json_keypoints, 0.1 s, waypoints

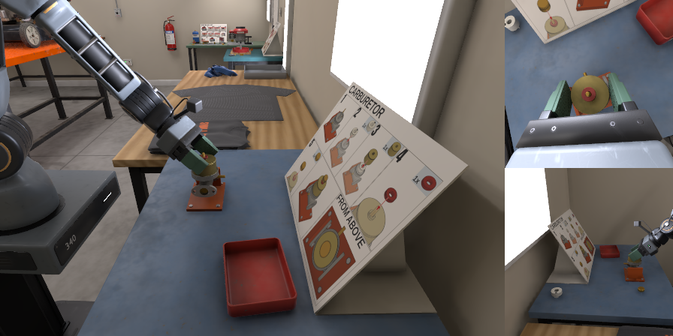R 456 99 108, 73 -13 -67, -19 -98 -1, 60. Camera 591 -518 427, -3 87 -48, 100 4 0
{"arm": {"points": [368.3, 114.9, 188.6, 463.7, 138.1, 109.0, 448.6, 59.6, 108.0]}}

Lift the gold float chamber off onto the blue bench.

{"arm": {"points": [367.7, 114.6, 188.8, 462.8, 133.7, 109.7, 449.3, 63.6, 108.8]}}
